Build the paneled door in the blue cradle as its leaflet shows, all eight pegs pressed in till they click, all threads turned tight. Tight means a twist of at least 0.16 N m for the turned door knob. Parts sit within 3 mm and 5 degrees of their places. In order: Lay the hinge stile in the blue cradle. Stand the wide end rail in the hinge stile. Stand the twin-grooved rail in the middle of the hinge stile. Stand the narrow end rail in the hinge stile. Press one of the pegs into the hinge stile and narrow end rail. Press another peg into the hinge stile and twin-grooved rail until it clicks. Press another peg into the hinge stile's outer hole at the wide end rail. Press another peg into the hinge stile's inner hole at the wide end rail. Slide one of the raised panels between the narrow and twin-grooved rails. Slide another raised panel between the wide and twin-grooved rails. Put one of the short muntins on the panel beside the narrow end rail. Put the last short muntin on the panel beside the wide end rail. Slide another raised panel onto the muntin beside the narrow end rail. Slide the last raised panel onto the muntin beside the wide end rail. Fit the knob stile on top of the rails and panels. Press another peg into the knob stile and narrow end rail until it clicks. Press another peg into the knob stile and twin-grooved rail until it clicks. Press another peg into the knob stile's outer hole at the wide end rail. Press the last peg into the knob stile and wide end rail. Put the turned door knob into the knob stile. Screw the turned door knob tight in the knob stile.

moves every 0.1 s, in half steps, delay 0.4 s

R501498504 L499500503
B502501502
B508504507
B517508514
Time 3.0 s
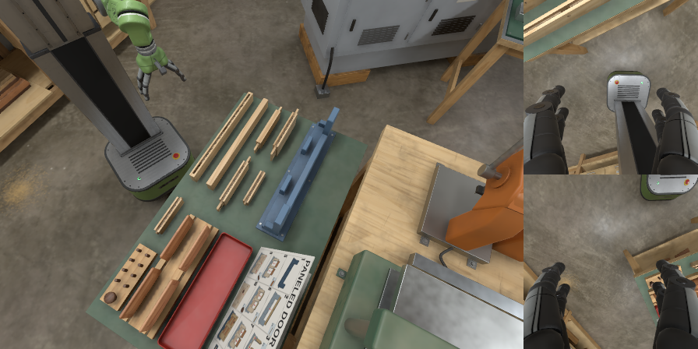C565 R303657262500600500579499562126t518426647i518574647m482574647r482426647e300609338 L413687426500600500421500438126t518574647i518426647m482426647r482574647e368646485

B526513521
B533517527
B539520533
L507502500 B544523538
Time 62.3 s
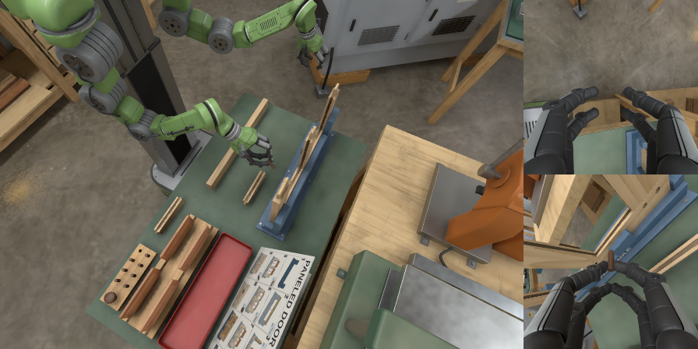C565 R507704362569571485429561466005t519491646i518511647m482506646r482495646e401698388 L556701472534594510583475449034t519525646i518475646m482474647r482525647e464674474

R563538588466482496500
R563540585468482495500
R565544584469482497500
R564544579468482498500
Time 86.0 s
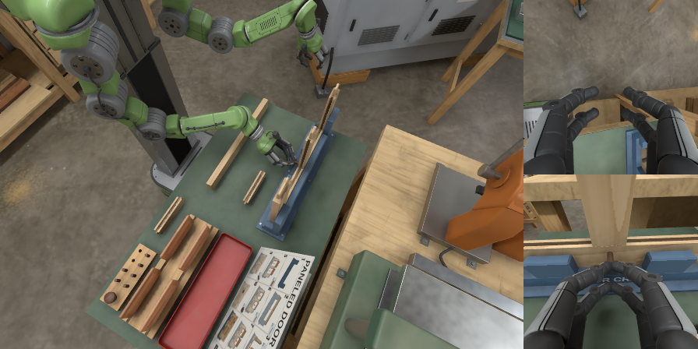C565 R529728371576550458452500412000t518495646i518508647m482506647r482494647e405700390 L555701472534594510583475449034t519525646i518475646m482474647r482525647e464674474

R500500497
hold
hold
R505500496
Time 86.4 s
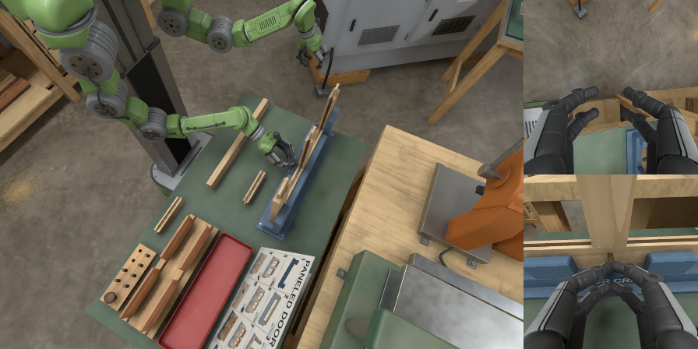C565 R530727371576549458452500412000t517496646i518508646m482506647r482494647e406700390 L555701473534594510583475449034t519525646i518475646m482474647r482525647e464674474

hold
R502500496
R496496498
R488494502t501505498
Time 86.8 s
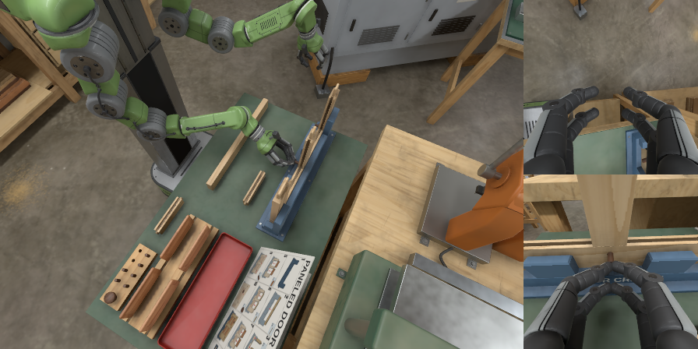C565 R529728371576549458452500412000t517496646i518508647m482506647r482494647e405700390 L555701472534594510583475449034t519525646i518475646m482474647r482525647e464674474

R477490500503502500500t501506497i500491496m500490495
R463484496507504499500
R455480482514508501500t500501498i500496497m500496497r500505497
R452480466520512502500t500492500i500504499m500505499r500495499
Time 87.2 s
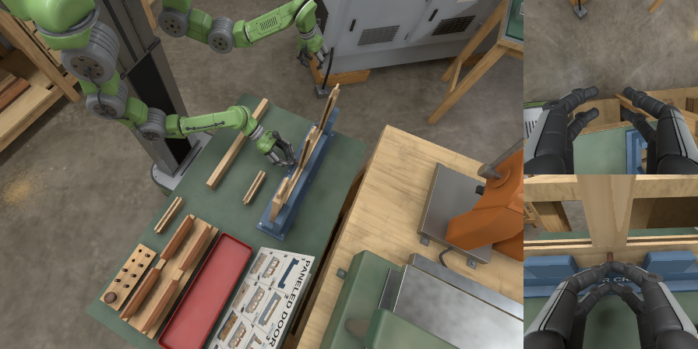C565 R529727371576550458452500412000t518496646i518508647m482506647r482494647e405700390 L556701472534594510583475449034t519525646i518475646m482474647r482525647e464674474

R453480451524518501500t500488500i500509500m500510500r500489500
R454480437528522503500i500509501m500510501
R455480431529522505500
R453482432528522503500
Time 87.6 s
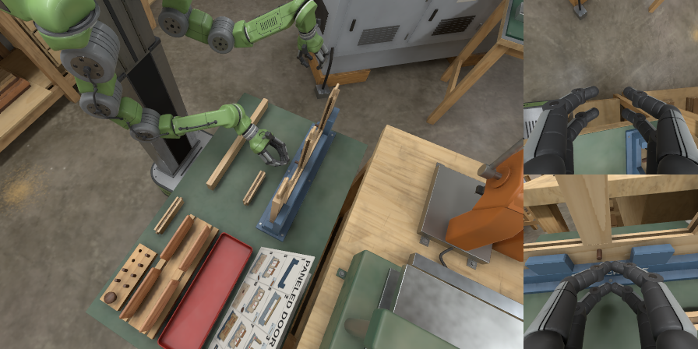C565 R523725370575552459449504414000t518495646i518508646m482506646r482494647e399700390 L556701472534594510583475449034t519525646i518475646m482474647r482525647e464674474

R452482434530524502500
R452480434530526502500
R448482436528526503500
R446482436528524503500
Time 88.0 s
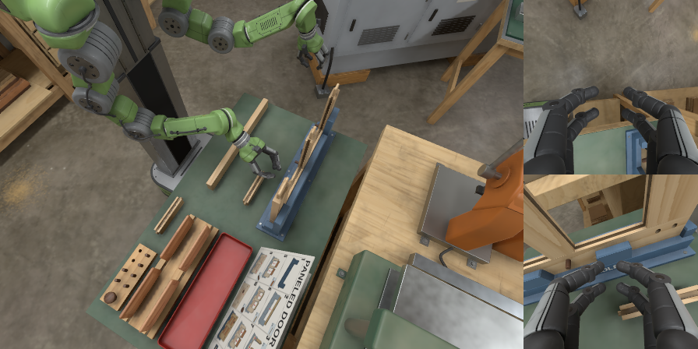C565 R512720356567563461436522426017t518484646i518516646m482516647r482484647e395698390 L556701472534594510583475449034t519525646i518475646m482474647r482525647e464674474

R444482437528524503500
R441482437529526505500
R438482439529526505500
R435482439528526503500
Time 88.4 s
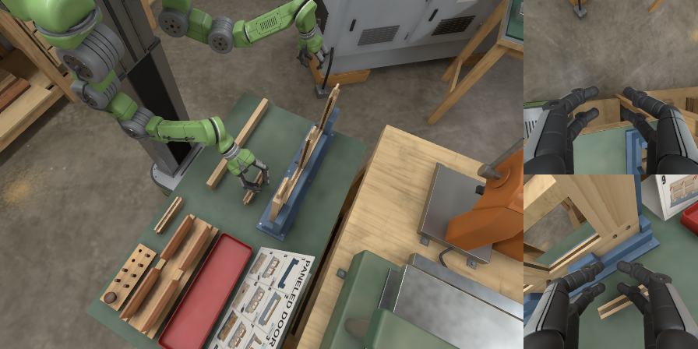C565 R501717342559572464424535445017t518484646i518517646m482517647r482483647e395697390 L556701472534594510583475449034t519525646i518475646m482474647r482525647e464674474

R431482440527526504500
R425482442527526504500
R421484443528524503500
R418484443528524503500
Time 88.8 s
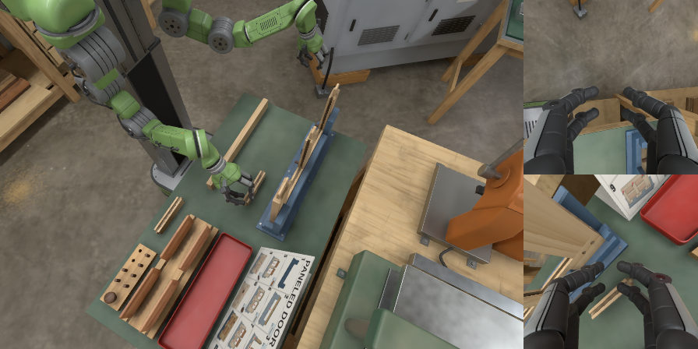C565 R490714330553579470416543465017t518484646i518517646m482517647r482483647e398694388 L556701472534594510583475449034t519525646i518475646m482474647r482525647e464674474

R415486443529526505500
R411488444529526505500
R409490445529526505500
R405494446529526505500
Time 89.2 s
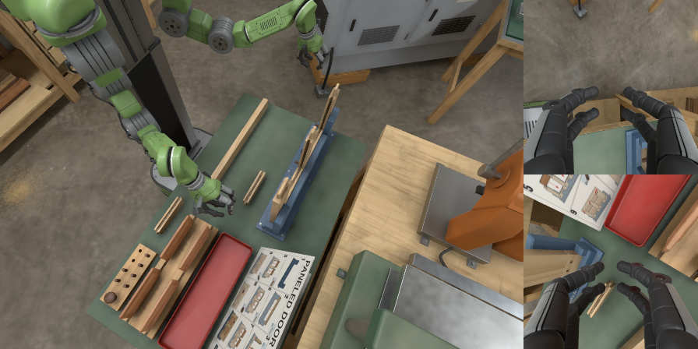C565 R472710317547586480412546493017t518484646i518517646m482517647r482483647e400692384 L556701472534594510583475449034t519525646i518475646m482474647r482525647e464674474

R406498447528524503500
R405502449528524503500
R406508450528524506500
R407512452528524506500
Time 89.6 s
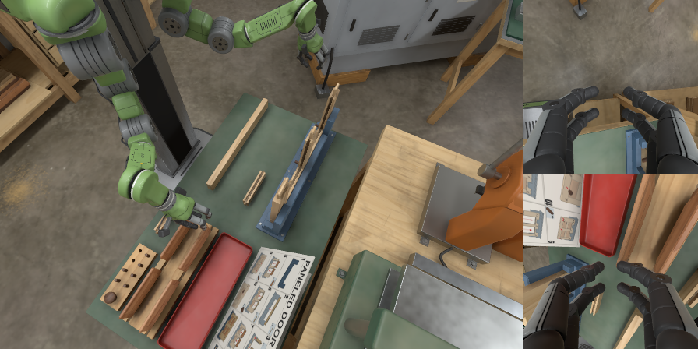C565 R453707305542590491412543520017t518484646i518517646m482517647r482483647e401687376 L556701472534594510583475449034t519525646i518475646m482474647r482525647e464674474

R407516452527526504500
R408522453528526503500
R410528455527524504500e472460440 Le500502500
R411532456528524506500
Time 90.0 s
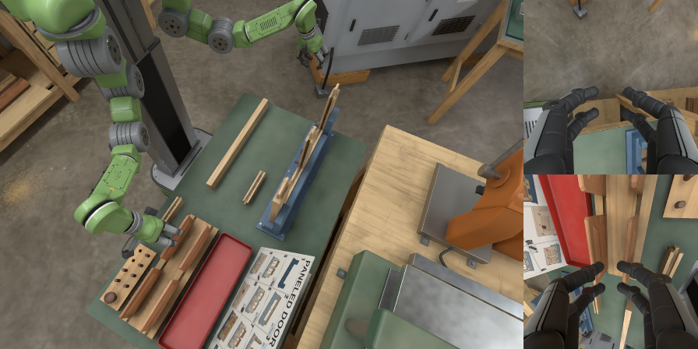C565 R433709294540591503417535544017t518484646i518517646m482517647r482483647e399681365 L555701472534594510583475449034t519525646i518475646m482474647r482525647e464674474

R412536458528524506500
R416540460526524507500
R427536464522522505500
R441532471518518506500
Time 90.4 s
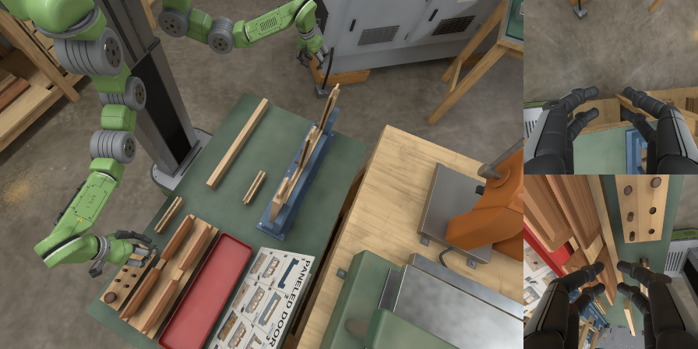C565 R413714284540590515427522564017t518484646i518517646m482517647r482483647e394672352 L556701472534594510583475449034t519525646i518475646m482474647r482525647e464674474

R458522480512512506500
R473514489507508505500
R488506494
hold
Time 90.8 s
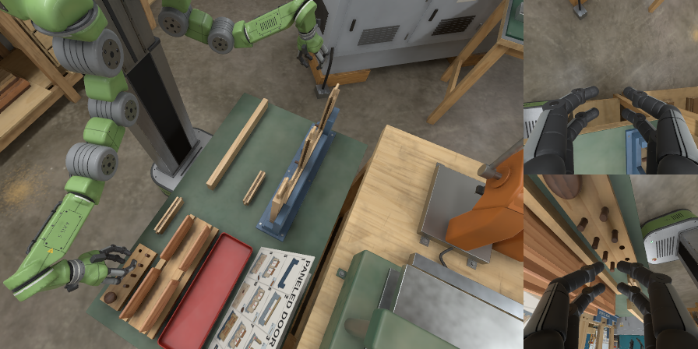C565 R398721277541587526437507577017t518484646i518517646m482517647r482483647e386667337 L555701472534594510583475449034t519525646i518475646m482474647r482525647e464674474

R500498503
hold
R500500503
R504506502
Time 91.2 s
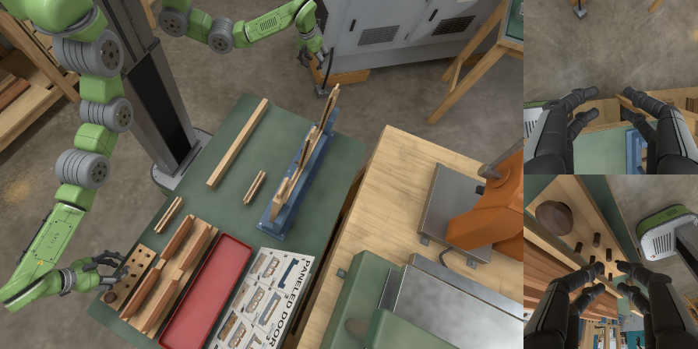C565 R392725273541587529442500582017t518484646i518517646m482517647r482483647e383665330 L555701472534594510583475449034t519525646i518475646m482474647r482525647e464674474

R508514504
R509522505
R508524507
R505520506
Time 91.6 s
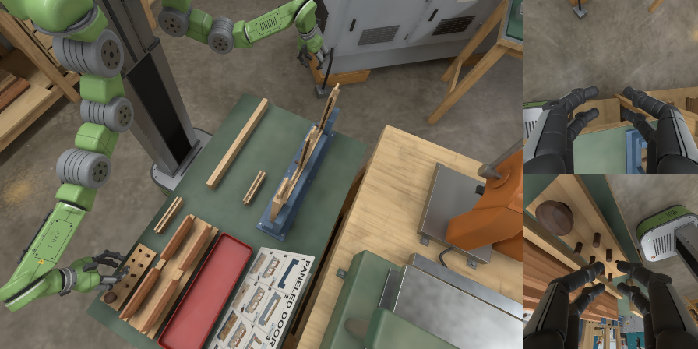C565 R392725274540587529442500582017t518484646i518517646m482517647r482483647e383665331 L555701472534594510583475449034t519525646i518475646m482474647r482525647e464674474

R503512503
hold
hold
Rm500499500r500501500
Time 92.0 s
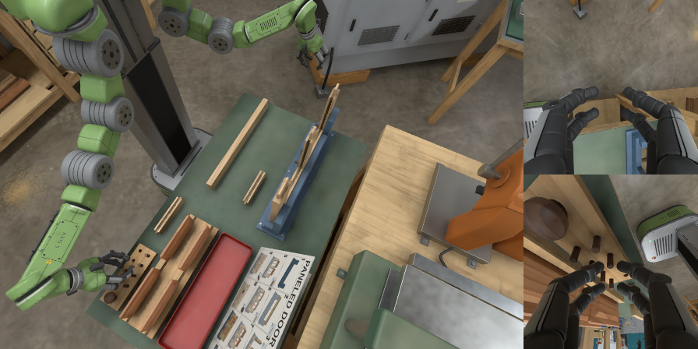C565 R393729274540587529442500581017t518484646i518517646m482517647r482483647e384668331 L555701472534594510583475449034t519525646i518475646m482474647r482525647e464674474

Rt500504501i500495500m500495500r500505500
R500498503
Rt500505500i500495500m500494500r500506500
Rt500506500i500495500m500494500r500506500
Rt500506500i500495500m500494500r500506500
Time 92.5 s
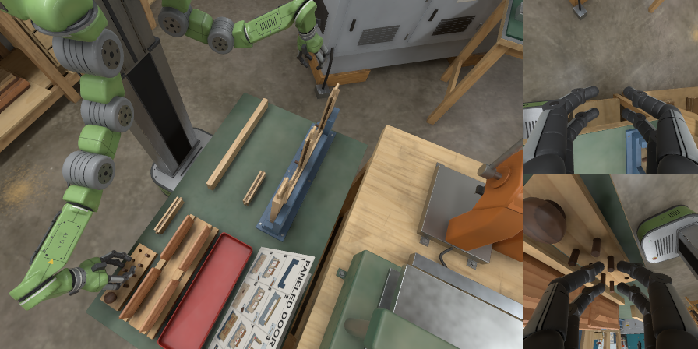C565 R394731274540587529442500582017t518484646i518517646m482517647r482483647e384669332 L555701472534594510583475449034t519525646i518475646m482474647r482525647e464674474

Rt500500499i500500499m500494500r500506500
Rt500504498i500494498m500496498r500504498
Rt500508496i500488495m500491495r500509495
Rt500513495i500482493m500486492r500514492
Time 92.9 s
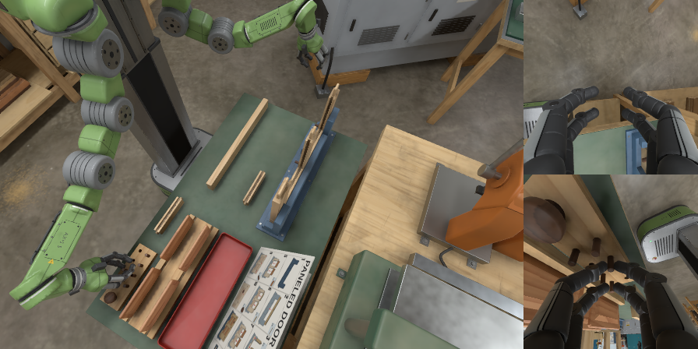C565 R394731274540587529442500582008t518489647i518512647m482510647r482490647e384669332 L555701472534594510583475449034t519525646i518475646m482474647r482525647e464674474

Rt500513494i500482491m500485492r500515492
Ri500482492
Rt500512495
hold
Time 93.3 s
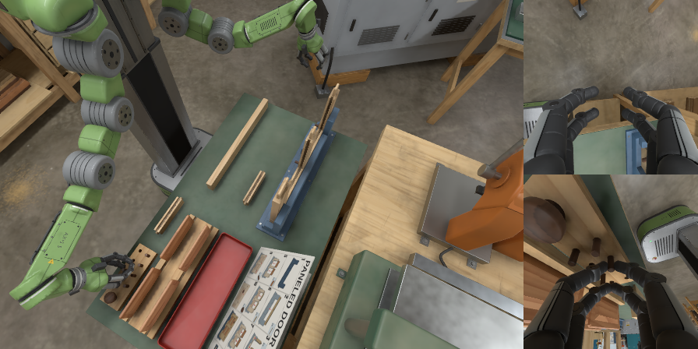C565 R394731274540587529442500582005t518490647i518511647m482506646r482494646e384669332 L555701472534594510583475449034t519525646i518475646m482474647r482525647e464674474

hold
hold
hold
R501498504
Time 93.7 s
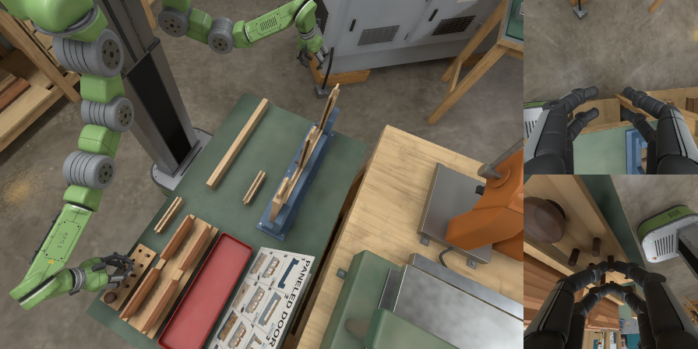C565 R394731274540587529442500582005t518491647i518511647m482506646r482495646e384669332 L555701472534594510583475449034t519525646i518475646m482474647r482525647e464674474

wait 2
R500494503
R500486503
R500474503
R500456503
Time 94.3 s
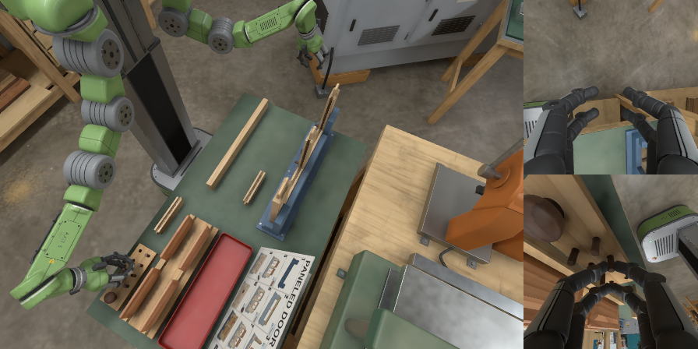C565 R394731275540587529442500582005t518491647i518511647m482506646r482495646e384670332 L555701472534594510583475449034t519525646i518475646m482474647r482525647e464674474

R497446503
R498450501
R498464501
R500482503
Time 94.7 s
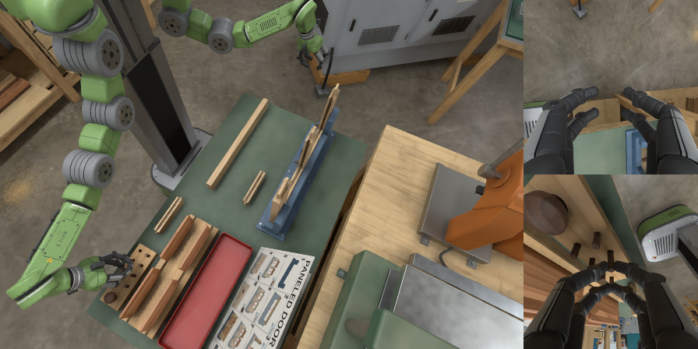C565 R394727275540587528442500582005t518491647i518511647m482506646r482495646e384668332 L555701472534594510583475449034t519525646i518475646m482474647r482525647e464674474

hold
R500498503
hold
R501496502499498498500
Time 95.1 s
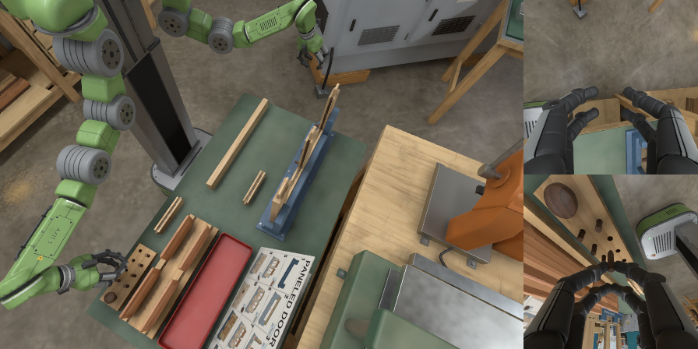C565 R394719274540587528442500582005t518491647i518511647m482506646r482495646e384663332 L555701472534594510583475449034t519525646i518475646m482474647r482525647e464674474

R507492502496496498500
R516486500492494499500
R530478499485492497500
R543470499481488495500
R557464500476482496500
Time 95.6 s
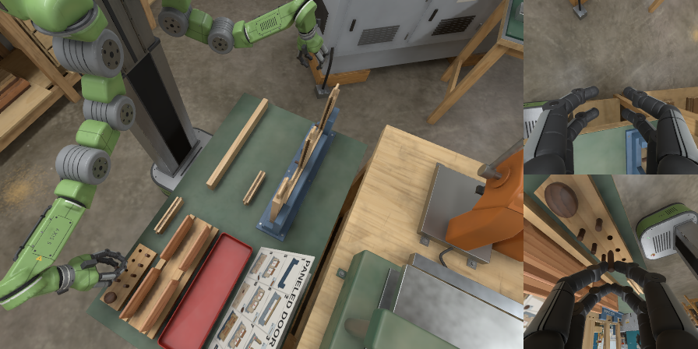C565 R394718274541587529442500581005t518491647i518511647m482506646r482495646e384662332 L555701472534594510583475449034t519525646i518475646m482474647r482525647e464674474

R565458501471480495500
R569456503469478497500
R571456505469478497500
R573456508470478498500
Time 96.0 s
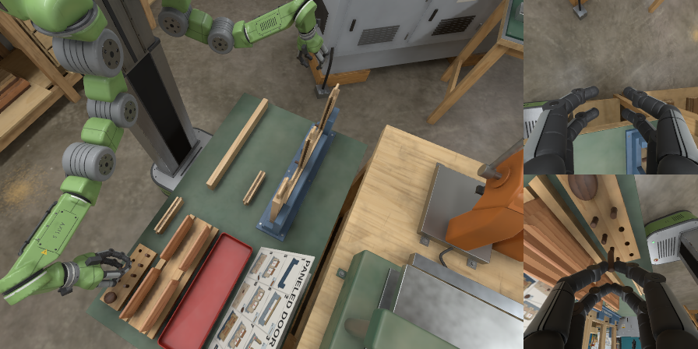C565 R400714274541589522437510577005t518491647i518511647m482506646r482495646e387664336 L555701472534594510583475449034t519525646i518475646m482474647r482525647e464674474

R574458512470478498500
R575458517469478500500
R576460521470476501500
R577462522471476503500
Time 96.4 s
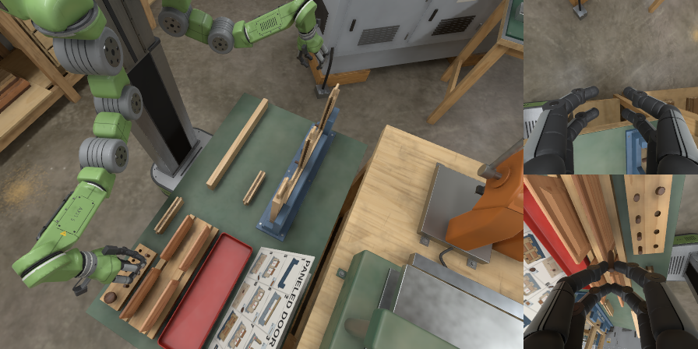C565 R413707273540591510427525564005t518491647i518511647m482506646r482495646e393667343 L555701472534594510583475449034t519525646i518475646m482474647r482525647e464674474

R576468524471478503500
R574472525471476503500
R573476523471476503500
R569482524471476503500
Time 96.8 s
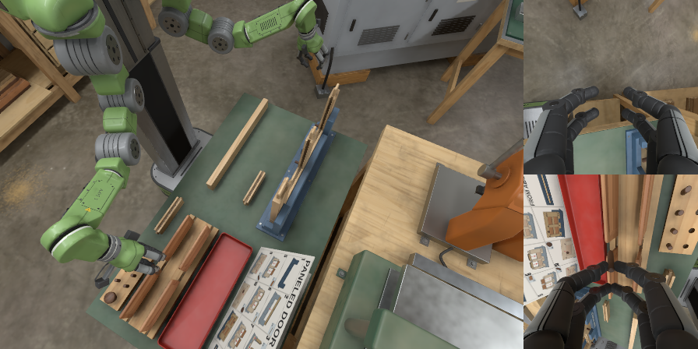C565 R432697276539592494417538541005t518491647i518511647m482506646r482495646e400671349 L555701472534594510583475449034t519525646i518475646m482474647r482525647e464674474

R567488526471476503500
R561494525471476505500
R559500525471476505500
R556506524471474505500
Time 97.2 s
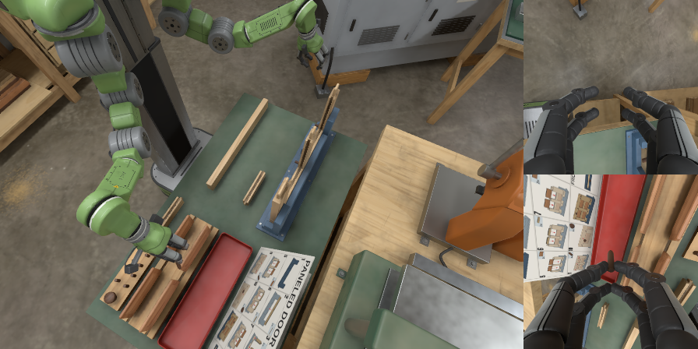C565 R448691280538590481411541517005t518491647i518511647m482506646r482495646e405674355 L556701472534594510583475449034t519525646i518475646m482474647r482525647e464674474

R550510524471474505500
R546516525474476506500
R544520526474476506500
R541524529472474507500
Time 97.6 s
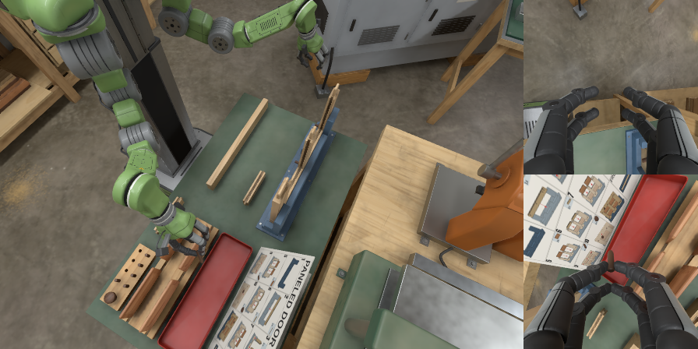C565 R462690285539586469408538491005t518491647i518511647m482506646r482495646e409678362 L556701472534594510583475449034t519525646i518475646m482474647r482525647e464674474

R538526528472474507500
R535530531472474507500
R534532532471476505500
R532534533471476505500
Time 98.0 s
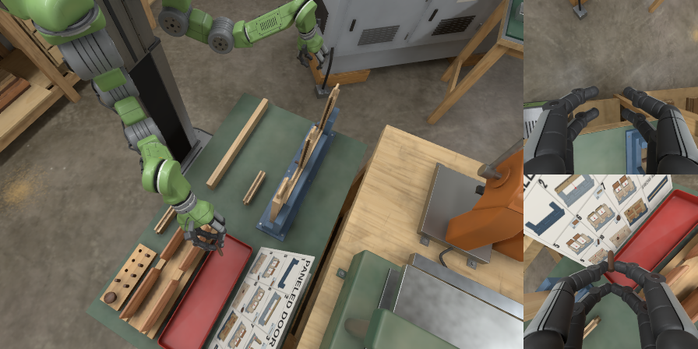C565 R473693290542581459410530467005t518491647i518511647m482506646r482495646e410683369 L556701472534594510583475449034t519525646i518475646m482474647r482525647e464674474

R529536536472474507500
R527538537471476508500
R529540539471476508500
R527540540472476507500
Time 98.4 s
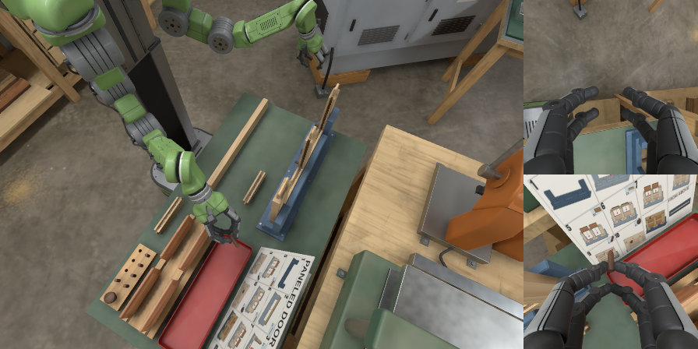C565 R481699296546574451417515446005t518491647i518511647m482506646r482495646e407688377 L556701472534594510583475449034t519525646i518475646m482474647r482525647e464674474

R525540541471476505500
R525544544471476505500
R526544545469476507500
R524544545469478507500
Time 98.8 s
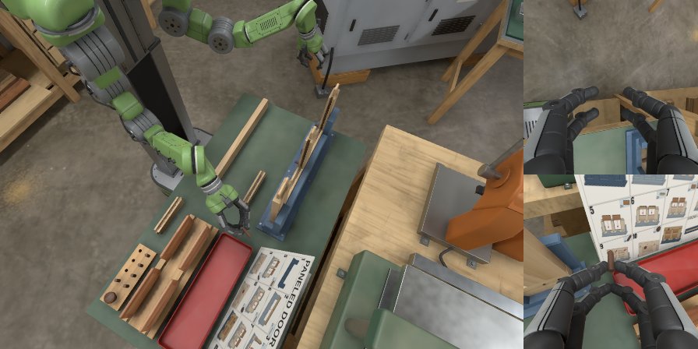C565 R487706302550567445426499432005t518491647i518511647m482506646r482495646e401693385 L556701472534594510583475449034t519525646i518475646m482474647r482525647e464674474

R524544545471478505500
R523540541474480506500
R518532535478484505500
R513522526484488503500
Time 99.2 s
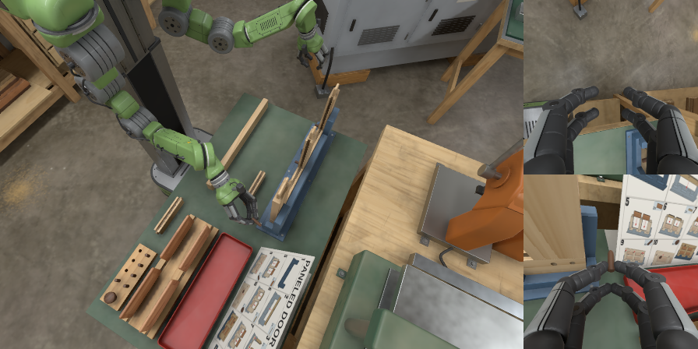C565 R494716312557557441442477422005t518491647i518511647m482506646r482495646e395696390 L556701472534594510583475449034t519525646i518475646m482474647r482525647e464674474

R507514518488492502500
R502506509
R500502503
hold
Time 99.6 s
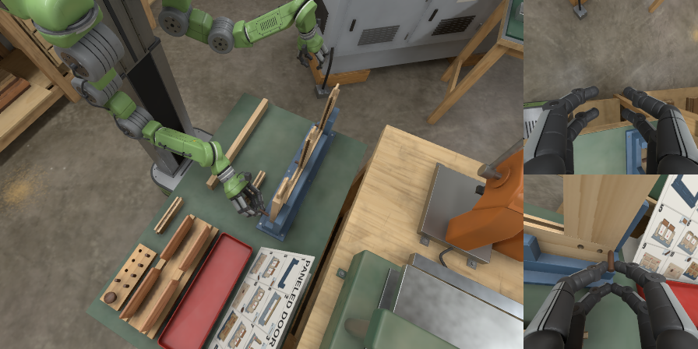C565 R499725321563548439454459421005t518491647i518511647m482506646r482495646e390698392 L556701472534594510583475449034t519525646i518475646m482474647r482525647e464674474

hold
hold
hold
R496498498
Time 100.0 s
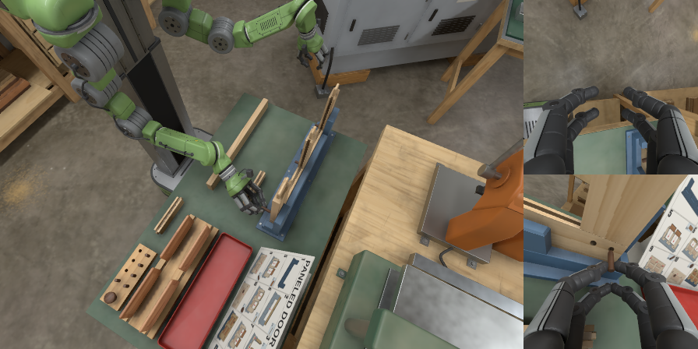C565 R501727323565545439458454422005t518491647i518511647m482506646r482495646e389698392 L556701472534594510583475449034t519525646i518475646m482474647r482525647e464674474

hold
R497500497
R499500498
hold
R498498501
R500498500
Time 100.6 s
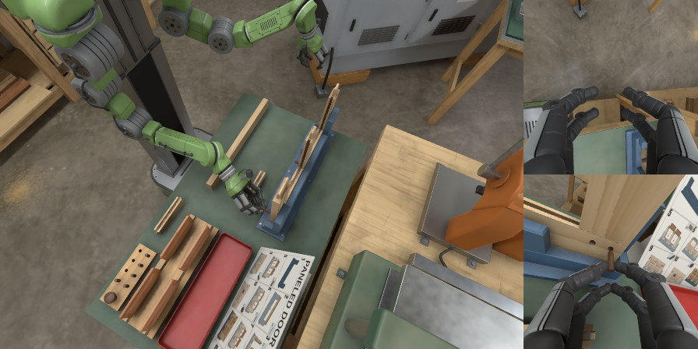C565 R500727323565545439458455422005t518491647i518511647m482506646r482495646e389698392 L556701472534594510583475449034t519525646i518475646m482474647r482525647e464674474

R502500499499498498500
R505502496
R506502495
R509500495
R509498495
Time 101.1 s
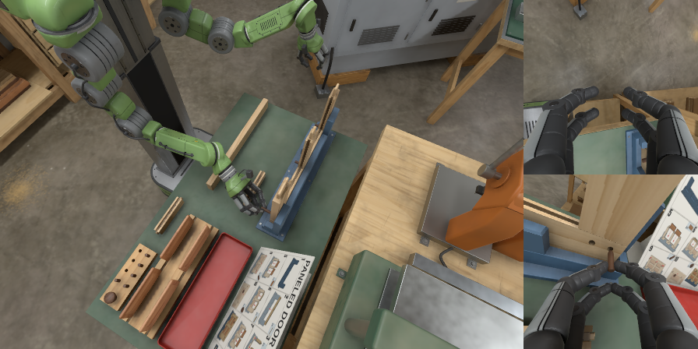C565 R501727323565545439458454422005t518491647i518511647m482506646r482495646e389698392 L556701472534594510583475449034t519525646i518475646m482474647r482525647e464674474

R509498495
R509498495
R507500497
R507498497
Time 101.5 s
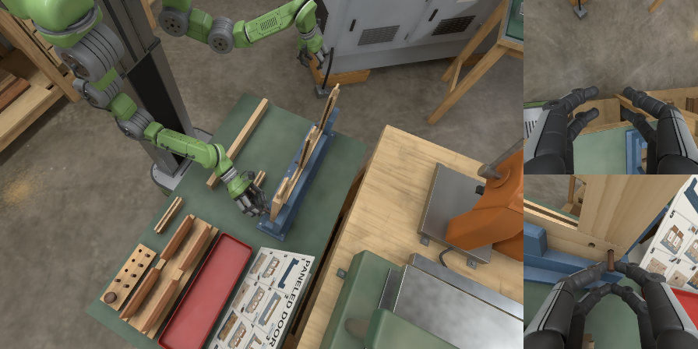C565 R503727321565544439458454422005t518491647i518511647m482506646r482495646e391699392 L556701472534594510583475449034t519525646i518475646m482474647r482525647e464674474

R509498495
hold
hold
hold
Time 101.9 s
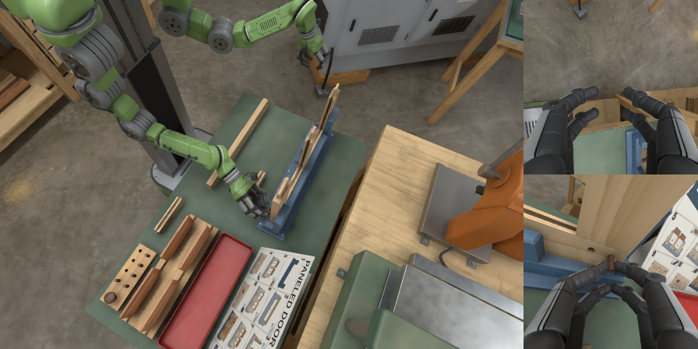C565 R505727320565545439458454422005t518491647i518511647m482506646r482495646e393699391 L556701472534594510583475449034t519525646i518475646m482474647r482525647e464674474

hold
hold
hold
R498500501
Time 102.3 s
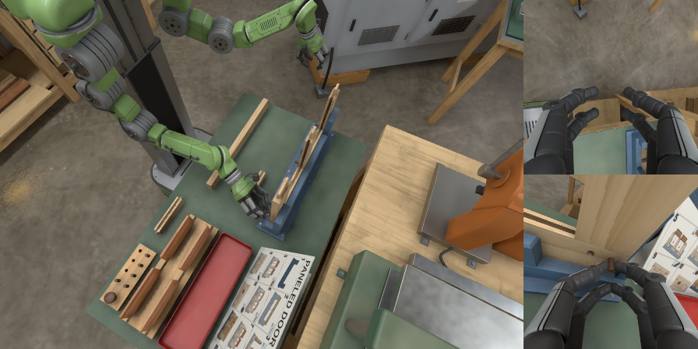C565 R506727320565544439458454422005t518491647i518511647m482506646r482495646e395699390 L556701472534594510583475449034t519525646i518475646m482474647r482525647e464674474

hold
hold
Rt500509496i500485494m500489495r500511495
Rt500504499i500494498m500496498r500504498
R500498500t500499500i500501500m500501500r500499500
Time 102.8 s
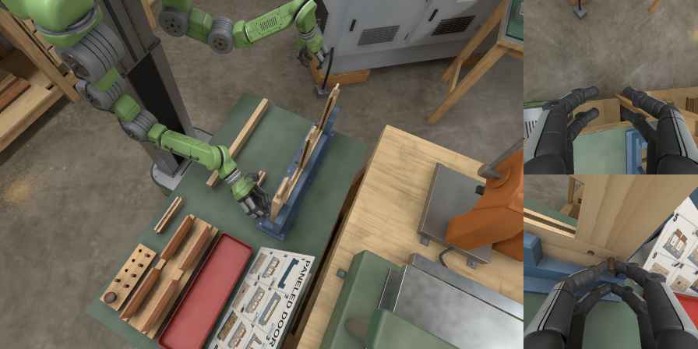C565 R506727320565544439458454422005t518491647i518511647m482506646r482495646e395699390 L556701472534594510583475449034t519525646i518475646m482474647r482525647e464674474

Rt500499500m500501500r500499500
Rt500498500i500501500m500501500r500499500
R497500503t500498500i500502500m500502500r500498500
R491500505t500495500i500505500m500506500r500494500
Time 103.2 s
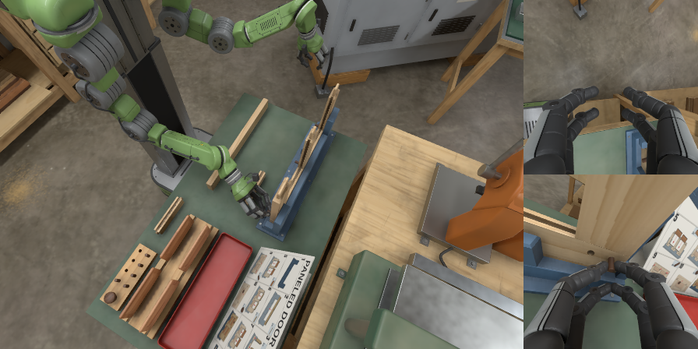C565 R506727320565544439458454422005t518491647i518511647m482506646r482495646e395699390 L556701472534594510583475449034t519525646i518475646m482474647r482525647e464674474

R488498504t500496499i500504499m500506500r500493500
R488498504i500501499m500505500
R488498504m500503501
R489498506i500499500r500498501
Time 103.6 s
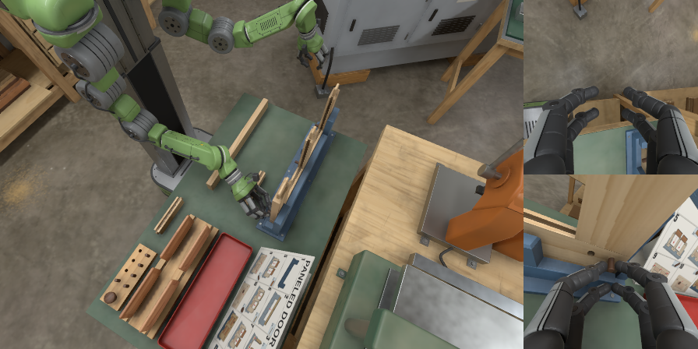C565 R506727320565544439458454422009t518488647i518513647m482508646r482493646e395699390 L556701472534594510583475449034t519525646i518475646m482474647r482525647e464674474

R491498505t500505500i500495500m500496500r500504500
R490498503t500504500m500495500r500504500
R490498503t500504500i500495500m500495500r500505500
Rt500504500i500495500m500495500r500504500
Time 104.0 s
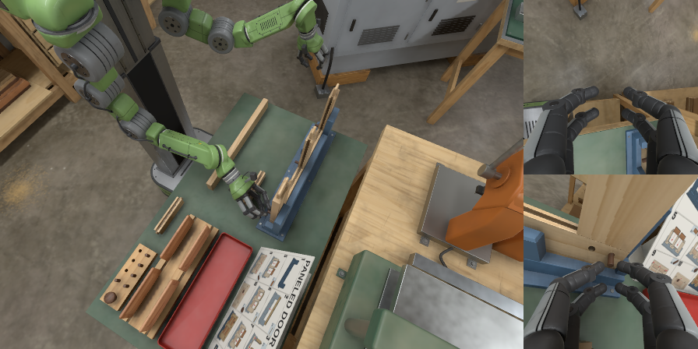C565 R504727321565545439458454422017t518484646i518517646m482514646r482486646e392699391 L556701472534594510583475449034t519525646i518475646m482474647r482525647e464674474

R498498501t500504500i500495500m500495500r500504500
R503498497t500504500i500495500m500495500r500505500
R507498497t500504500i500495500r500505500
R509498495t500501500i500497499m500497499r500503499
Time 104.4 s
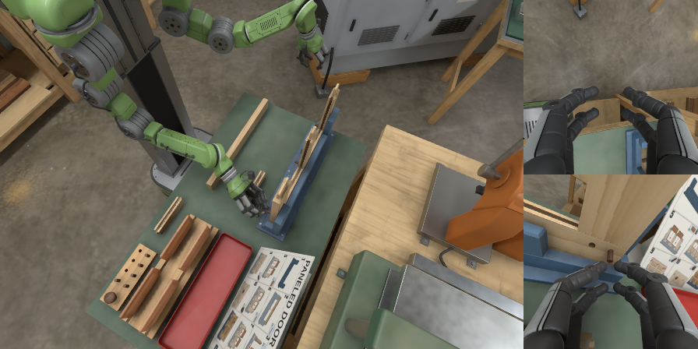C565 R502727322565545439458454422009t518488646i518513647m482511647r482489646e390698392 L556701472534594510583475449034t519525646i518475646m482474647r482525647e464674474

R509498495t500505498i500492496m500490496r500509496
R511498494t500506497i500491495m500489495
R514498492r500509496
R515498490i500491497
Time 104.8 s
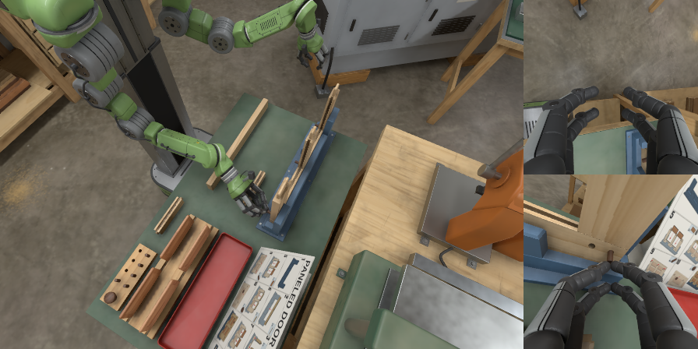C565 R502727322565544439458454422000t518492646i518507647m482507647r482492647e391698391 L556701472534594510583475449034t519525646i518475646m482474647r482525647e464674474

R520498489
R521498488
R502500499
hold
